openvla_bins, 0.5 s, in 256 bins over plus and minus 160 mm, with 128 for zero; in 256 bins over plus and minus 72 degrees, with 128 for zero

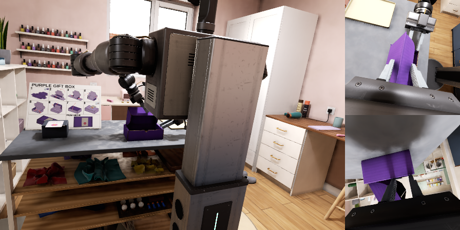R -61 66 1270, -86 44 -24, 38 25 -89, 33. L -164 -32 1247, 46 79 41, 37 25 -89, 43. Base. Camera 1238, 9 -97 -23

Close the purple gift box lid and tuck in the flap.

128 128 128 128 128 128 76 132 164 117 143 128 134 119 128 128 128
